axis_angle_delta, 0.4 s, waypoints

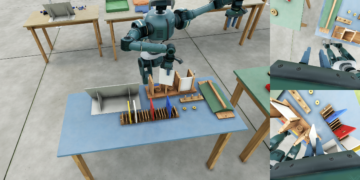R 448 -183 304, 0 -1 -100, 70 -72 0, 8. L 432 380 529, 0 1 -100, -30 -95 -1, 30. Base. Camera 1333 -864 1203, -66 29 -69, 45 89 -5

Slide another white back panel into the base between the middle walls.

right position: -3.6 10.1 -0.4; rotation: 0.02 0.01 1.00 26.8; gripper: 0.0
left position: 0.0 0.0 0.0
base: 0.0 0.0 0.0
